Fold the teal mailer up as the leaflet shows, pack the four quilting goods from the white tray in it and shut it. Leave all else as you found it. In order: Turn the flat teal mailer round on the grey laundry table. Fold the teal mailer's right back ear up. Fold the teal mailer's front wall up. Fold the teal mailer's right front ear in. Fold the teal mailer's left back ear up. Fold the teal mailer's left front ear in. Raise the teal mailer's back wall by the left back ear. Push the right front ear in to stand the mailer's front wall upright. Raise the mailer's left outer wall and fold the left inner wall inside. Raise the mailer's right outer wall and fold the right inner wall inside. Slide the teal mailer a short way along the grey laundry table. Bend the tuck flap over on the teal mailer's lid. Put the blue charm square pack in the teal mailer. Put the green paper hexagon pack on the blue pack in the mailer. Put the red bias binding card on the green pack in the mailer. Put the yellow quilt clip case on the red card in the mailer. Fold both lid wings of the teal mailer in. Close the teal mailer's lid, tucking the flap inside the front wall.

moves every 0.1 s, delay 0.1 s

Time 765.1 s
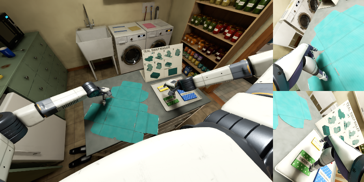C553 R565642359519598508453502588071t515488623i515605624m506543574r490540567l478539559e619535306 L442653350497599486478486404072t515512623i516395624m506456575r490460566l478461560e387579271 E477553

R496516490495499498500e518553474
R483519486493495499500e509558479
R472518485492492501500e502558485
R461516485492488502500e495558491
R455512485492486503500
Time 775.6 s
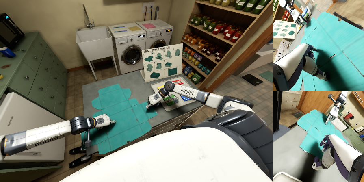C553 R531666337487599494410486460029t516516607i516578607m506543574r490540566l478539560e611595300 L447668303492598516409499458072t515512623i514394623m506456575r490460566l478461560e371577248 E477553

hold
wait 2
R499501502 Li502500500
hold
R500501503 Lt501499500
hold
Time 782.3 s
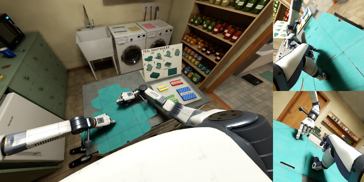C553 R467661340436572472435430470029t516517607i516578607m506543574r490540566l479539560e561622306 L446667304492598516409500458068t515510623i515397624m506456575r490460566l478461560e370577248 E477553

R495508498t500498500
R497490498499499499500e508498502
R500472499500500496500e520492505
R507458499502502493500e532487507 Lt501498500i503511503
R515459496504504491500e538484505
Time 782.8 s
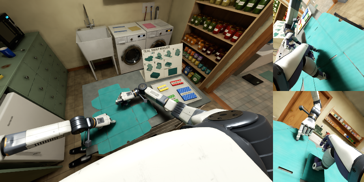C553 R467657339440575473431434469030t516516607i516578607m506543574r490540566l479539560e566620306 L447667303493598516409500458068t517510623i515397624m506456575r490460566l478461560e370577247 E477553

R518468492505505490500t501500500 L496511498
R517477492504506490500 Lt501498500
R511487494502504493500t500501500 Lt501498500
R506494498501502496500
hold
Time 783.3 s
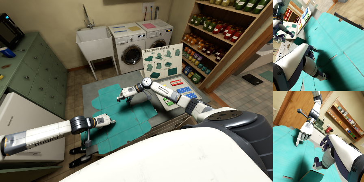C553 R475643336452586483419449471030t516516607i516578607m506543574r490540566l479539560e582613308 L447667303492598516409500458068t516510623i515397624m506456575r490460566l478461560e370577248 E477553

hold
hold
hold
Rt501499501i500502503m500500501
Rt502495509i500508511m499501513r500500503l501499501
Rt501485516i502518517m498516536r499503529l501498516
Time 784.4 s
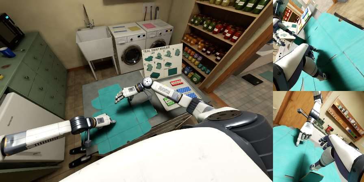C553 R476642336453586484418450471096t515490623i520604624m504598626r487589624l474575609e583612308 L447667303492598516409500458068t516510622i515397624m506456575r490460566l478461560e370577247 E477553

Rl500508497
Rl500505497
hold
Rl500502499
R501501496500503500500t500509501i500491501m500491500r500491500l500493504
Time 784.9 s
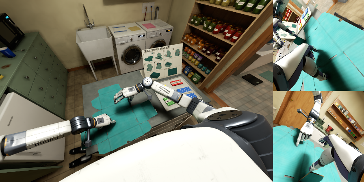C553 R476642336453586484418450471096t515488623i521606624m504606626r488607622l472602604e583612308 L447667303492598516409500458068t516510622i515397624m506456575r490460566l478461560e370577247 E477553

R504501482500510498500t500511501i500489501m500488500r500488500l500489505
R507501470500516497500t500513501i500486501m500489500l500491504
R509499463500519497500t500512500i500489500m500489500r500490499l500491503
R509499462499520497500t500512500i500488500m500488500r500489500l500492501
R508499461499519498500t500511500i500490500m500488500r500489500l500496500
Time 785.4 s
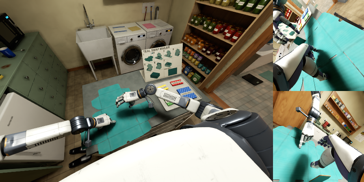C553 R478642326453588493413453487075t515502624i521590626m504593626r488594622l473590609e594610301 L447667303492598516409500458068t516510622i515397624m506456575r490460566l478461560e370577247 E477553

R507498462500519498500t500505500i500496500m500495500r500495500l500501499
R507498462500519498500t500504500i500497500m500496500r500495500l499503498
R507499464500520497500t500506500i500496500l499501498
R507501467500520497500t500501500i500498500r500498500l499503498
R507505468500520497500t500508499i500495499m500497499r500499500l499500498
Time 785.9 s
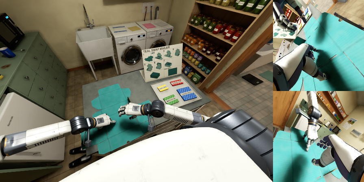C553 R482641307457590507412456516053t515513624i521581626m504582626r488582622l473583611e603614277 L447667303492598516409500458068t516510622i515397624m506456575r490460566l478461560e370577247 E477553

R508513463501520500500t500499500i500501500m500499500l500500499
R509521459502520502500
R509528457503519503500
R507530460503518503500t500498500
R505531466503517503500
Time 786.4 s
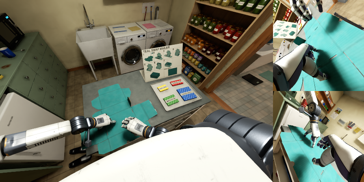C553 R487648288460589523423454545050t515514624i521580626m504580626r488581622l473583609e596613227 L447667303492598516409500458068t516510622i515397624m506456575r490460566l478461560e370577248 E477553

R504534474502513503500
R502544485501507502500
R499544496
R496528509
R493509516
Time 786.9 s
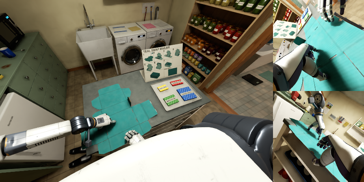C553 R489666277461586533435449556051t515514624i521580626m504580626r488581622l473583609e583604203 L447667303492598516409500458068t516509622i515397624m506456575r490460566l478461560e370577248 E477553

R491500519500500499500
R492499516
R495499511
R498493506500500501500
R498477505502500503500
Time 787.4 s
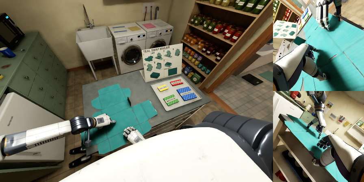C553 R486668284462586533434450556053t516512624i521580626m504580626r488581622l473583609e581610208 L447667303492598516409500458068t516510622i515397624m506456575r490460566l478461560e370577247 E477553

R497463508504500505500
R494458516507500507500t498504500
R490462525508500509500t498506500
R487472534509500510500
R484485540508500510500t498508500
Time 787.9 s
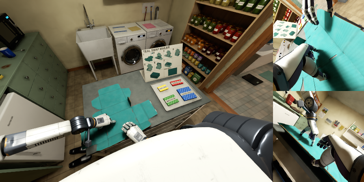C553 R484653289454580540440439552056t516509624i521580626m504580626r488581622l473583609e583610210 L447667303492598516409500458068t516510622i515397624m506456575r490460566l478461560e370577248 E477553

R482499544506500507500t497509500
R483508539504500504500t497509500
R489508525502500502500
R495500511499499499500t497508500
R500489504493497494500t497506499
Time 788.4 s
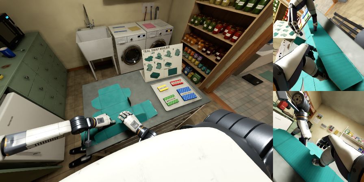C553 R477651305446571546446429546051t515514625i521580626m504580626r488581622l473583609e579621223 L447667303492598516409500458068t516510622i515397624m506456575r490460566l478461560e370577247 E477553

R503481502488495491500t498504499
R506477501486494489500t498502499e513506526 Li503512503
R508479501486493488500t499500500
R511484501489490489500t500498500
R513489502492486491500t502496501
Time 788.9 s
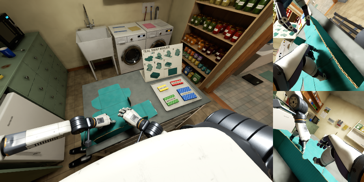C553 R479642305455585528434447553046t513519624i521580626m504580626r488581622l473583609e584624234 L447667303492598516409500458068t516510622i515397624m506456575r490460566l478461560e370577247 E477553

R515494502494483492500t502496501
R516496503496482492500t501496500
R517497504496482493500
R518497504496482493500
R520498504496482493500
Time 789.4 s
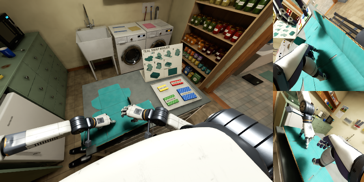C553 R487639305463592508415462536051t515514624i521580626m504580626r488581622l473583609e601618264 L447667303492598516409500458068t516510622i515397624m506456575r490460566l478461560e370577247 E477553

R521499505496482493500
R521500505496482494500
R523501505497482496500
R524502505499482502500e521458522 Li504512503
R526503506500483507500e521459511
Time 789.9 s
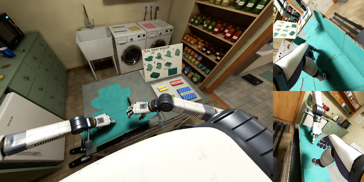C553 R498638306473596493404473509052t515513624i521580626m504580626r488581622l473583609e613599288 L447667303492598516409500458068t516510622i515397624m506456575r490460566l478461560e370577247 E477553

R528505507500484510500
R529506508501484510500
R529505508501484511500
R529505508501483511500
R527504507501484511500 Li503512503
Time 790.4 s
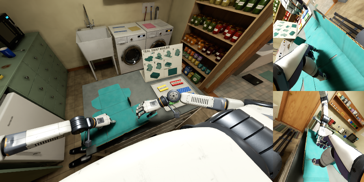C553 R512640308462591486410460481052t515513624i521580626m504580626r488581622l473583609e622585289 L447667303492598516409500458068t517510622i516397624m506456575r490460566l478461560e370577247 E477553

R522504506501486509500
R514503504501491505500
R505502502500496502500
R501501501
Li502512503
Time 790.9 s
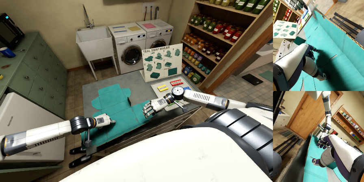C553 R522642310454586479421450464052t515513624i521580626m504580626r488581622l473583609e622586286 L447667303492598516409500458068t517510622i516397624m506456575r490460566l478461560e370577247 E477553

Lt500498501
hold
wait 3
R498500501
hold
hold
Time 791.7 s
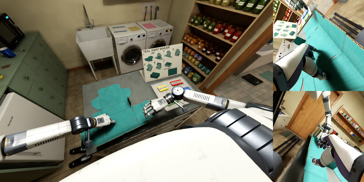C553 R522642310454586479421450465052t515513624i521580626m504580626r488581622l473583609e622587286 L447667303492598516409500458068t516510623i515398625m506456575r490460566l478461560e370577247 E477553

R499501501 Lt500498500
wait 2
Lt501499500
hold
Li503511503
R499501501500500501500
R500507498498500505500
R500515495495500511500
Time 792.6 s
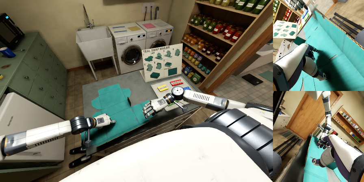C553 R521642310453586479422449464052t515513624i521580626m504580626r488581622l473583609e622587286 L447667303492598516409500458068t516510623i515398625m506456575r490460566l478461560e370577247 E477553

R500521492493500514500e490528484
R500522493493500515500 Lt501499500
R499520493493500515500
R497519493493500514500
R488523490495499509500 Lt502498500
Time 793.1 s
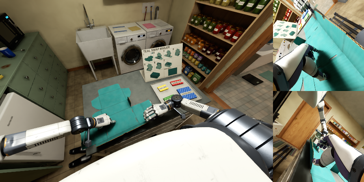C553 R521650306434569470437428471052t515513624i521580626m504580626r488581622l473583609e617599278 L447667303492598516409500458068t516510622i515398625m506456575r490460566l478461560e370577247 E477553

R479525489498499504500
R475513502 Li503510502
R476495521e485510515
R473486528e485507521
R467486523t500501500e483509520 Li503511503
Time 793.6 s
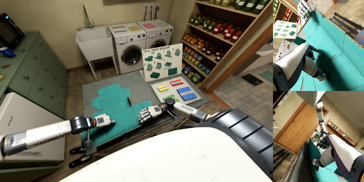C553 R511655308430564468442423473053t516512624i521580626m504580626r488581622l473583609e607610278 L447667303492598516409500458068t517510622i515397624m506456575r490460566l478461560e370577248 E477553

R461491511e480513514 Li503512503
R458497501e479515508
R460504489e480515500
R466510479t498502500e484514493
R476514471e491511486
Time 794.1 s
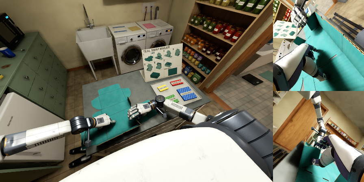C553 R493653308431564468442423473053t515512624i521580626m504580626r488581622l473583609e597616284 L447667303493598516409500458068t517510622i515397624m506456575r490460566l478461560e370577247 E477553

R485516467e497508482
R493512476t500502501
R497505489t501501501
hold
R500500502t505500500
